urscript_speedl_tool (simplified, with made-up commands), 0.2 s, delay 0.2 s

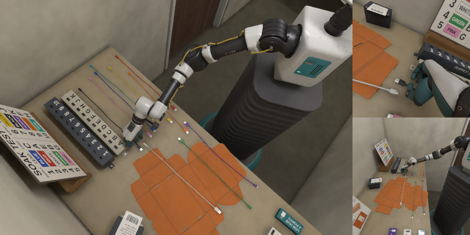R -73 1197 380, 16 97 -19, -76 0 -65, 3, tips 18 34 107, 18 61 108, 6 43 74, -10 41 66, -22 39 60. Base. Camera 2041, 10 91 40, 99 -11 0

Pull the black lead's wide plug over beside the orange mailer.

speedl(in_tool([0.002, -0.006, 0.029, -0.01, -0.04, 0.04]), a=5)
rq_move(246)
set_thumb([0.000, 0.000, 0.000])
set_index([0.000, 0.000, 0.000])
set_middle([0.000, 0.000, 0.000])
set_ring([0.000, 0.000, 0.000])
set_little([0.000, 0.000, 0.000])
set_base([0.000, 0.000, 0.00])
